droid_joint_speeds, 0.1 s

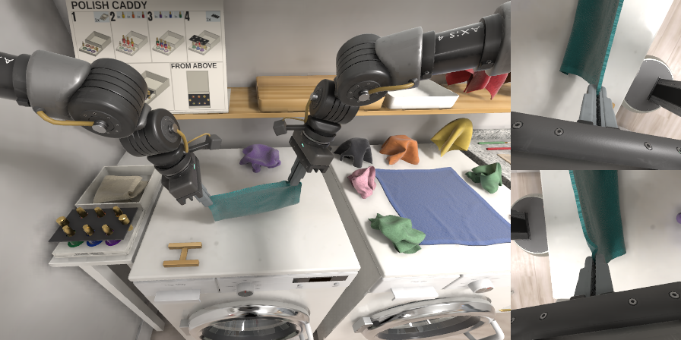R joints 126 22 -125 106 -45 28 -104, 520 -123 183, 0 26 -97, 98 20 5, 3. L joints 123 24 -118 120 -46 12 -71, 476 94 168, 10 -29 -95, -98 -20 -4, 3. Torso joints 704. Base. Head -3 41. Camera 134 -5 557, 75 -4 -66, -5 -100 0

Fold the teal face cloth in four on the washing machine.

[-0.06, 0.13, 0.01, 0.36, 0.03, -0.28, 0.14, 0.99, -0.11, -0.05, 0.02, 0.29, 0.02, -0.32, 0.23, 0.99, 0.000, 0.000, 0.000, 0.00, 0.00, 0.00]
